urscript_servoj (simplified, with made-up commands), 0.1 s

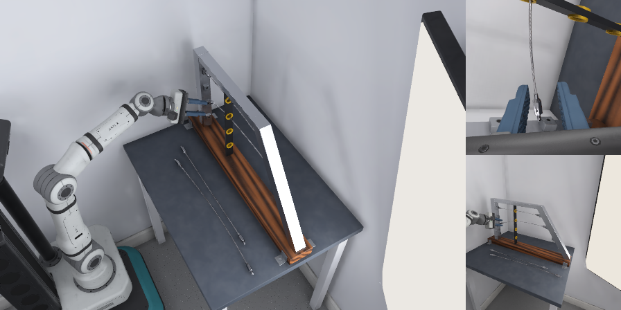R joints -24 -1 90 -51 40 124, 627 130 227, 91 -14 -39, -41 -34 -85, 30. Torso joints 56. Base. Camera 194 -910 1322, 30 56 -77, 88 -48 -1
servoj([-0.4160, -0.0207, 1.5665, -0.8829, 0.6994, 2.1589])
rq_move(186)
set_torso([0.056])
set_base([0.000, 0.000, 0.0000])

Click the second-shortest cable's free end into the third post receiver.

servoj([-0.4823, 0.0092, 1.5477, -0.9540, 0.7444, 2.2154])
